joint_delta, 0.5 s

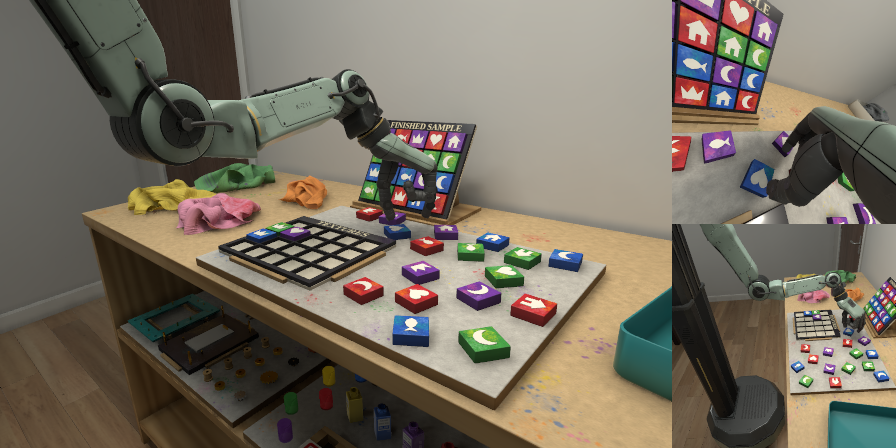R joints 0 17 80 -25 -71 45, 685 -63 76, 0 1 -100, 74 -67 -1, 33, tips 19 20 149, 20 92 150, 8 53 89, -13 48 79. Torso joints 798. Base. Camera -26 -542 348, 68 65 -33, 68 -73 -5

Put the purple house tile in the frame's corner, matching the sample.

R534614310441518636500t500500500m500500500r500500500 B500500500
